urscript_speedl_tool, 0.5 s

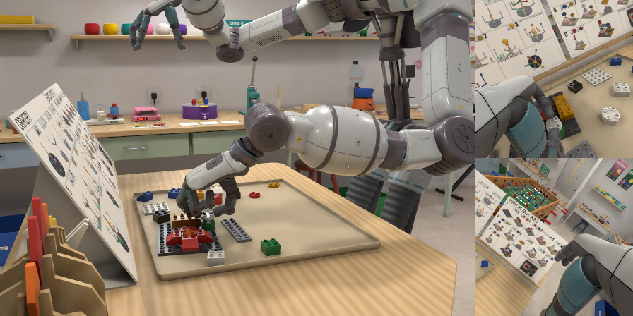R -247 -38 1478, 0 100 0, -90 0 -43, 119, tips 21 -14 152, 30 130 154, 6 130 155. L -70 350 955, -4 97 24, 98 -1 19, 13, tips 24 -34 134, 26 -79 136, 8 -55 79. Camera 390, 0 22 98, 100 1 0

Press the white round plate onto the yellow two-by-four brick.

speedl(in_tool([0.000, 0.000, 0.000, 0.00, 0.00, 0.00]), a=5) # right
rq_move(0) # right
set_thumb([0.000, 0.000, 0.000]) # right
set_index([0.000, 0.000, 0.000]) # right
set_middle([0.000, 0.000, 0.000]) # right
speedl(in_tool([-0.002, 0.000, 0.007, 0.00, 0.01, 0.00]), a=5) # left
rq_move(255) # left
set_thumb([0.002, 0.000, 0.000]) # left
set_index([0.000, 0.000, 0.000]) # left
set_middle([0.000, 0.000, 0.000]) # left
